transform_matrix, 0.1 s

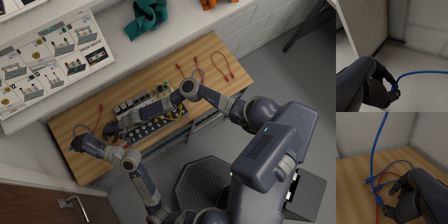R 649 59 51, -3 47 -88, 98 18 7, 12, tips 15 28 124, 15 66 125, 6 44 74, -10 40 66, -21 39 59. L 662 180 383, 73 50 -47, -67 37 -65, 1, tips 16 -36 124, 17 -59 125, 6 -45 63, -10 -43 56, -22 -42 51. Base. Camera 244 213 1444, 14 -29 -95, -89 -45 1
right matrix: -0.191 0.981 -0.026 0.649 0.865 0.181 0.467 0.059 0.463 0.067 -0.884 0.051; gripper: 0.012; thumb: 0.015 0.028 0.124; index: 0.015 0.066 0.125; middle: 0.006 0.044 0.074; ring: -0.010 0.040 0.066; little: -0.021 0.039 0.059
left matrix: 0.148 -0.669 0.728 0.662 -0.786 0.367 0.497 0.180 -0.600 -0.646 -0.472 0.383; gripper: 0.001; thumb: 0.016 -0.036 0.124; index: 0.017 -0.059 0.125; middle: 0.006 -0.045 0.063; ring: -0.010 -0.043 0.056; little: -0.022 -0.042 0.051
base: 0.000 0.000 0.000

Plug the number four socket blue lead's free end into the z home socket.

right matrix: -0.213 0.977 -0.004 0.647 0.865 0.191 0.464 0.075 0.454 0.095 -0.886 0.039; thumb: 0.015 0.027 0.124; middle: 0.006 0.044 0.073; ring: -0.010 0.040 0.065
left matrix: 0.148 -0.669 0.729 0.662 -0.786 0.368 0.497 0.180 -0.600 -0.646 -0.471 0.383; gripper: 0.000; thumb: 0.019 -0.053 0.118; index: 0.019 -0.043 0.119; ring: -0.011 -0.042 0.056; little: -0.021 -0.042 0.051
